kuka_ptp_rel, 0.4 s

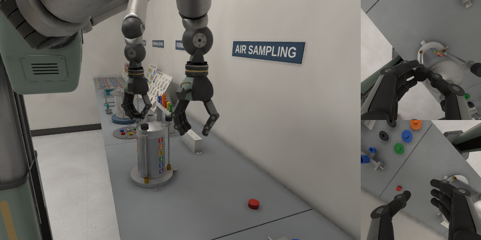R joints 120 55 -120 131 -76 9 28, 411 -262 296, 1 0 -100, -70 71 -1, 42, tips 0 -31 145, 23 29 147, 0 29 147, -23 28 146. L joints 119 11 -119 138 -55 4 -8, 312 60 251, 0 1 -100, 78 -62 -1, 22, tips 0 20 145, 23 -13 146, 0 -20 147, -23 -14 146. Torso joints 855. Base. Camera 152 -817 527, 34 88 -32, 93 -36 2

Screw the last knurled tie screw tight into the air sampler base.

R: PTP_REL {A1 0.00, A2 0.03, A3 -0.01, A4 -0.05, A5 0.00, A6 0.02, A7 -0.08}
R: GRIP(42.3)
L: PTP_REL {A1 2.07, A2 -1.40, A3 -1.76, A4 0.50, A5 2.92, A6 -0.45, A7 -50.14}
L: GRIP(7.3)
